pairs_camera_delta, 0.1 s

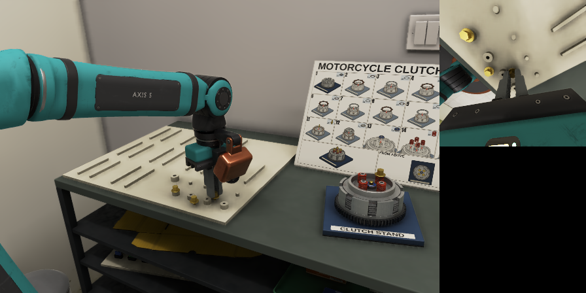R -12 101 876, 6 93 37, 81 -26 53, 11. Camera 1312, -6 -93 -37

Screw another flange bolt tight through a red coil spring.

position x=-1 y=-5 z=-2 rotation rx=+0.0 ry=+0.1 rz=-0.1 grip=-11
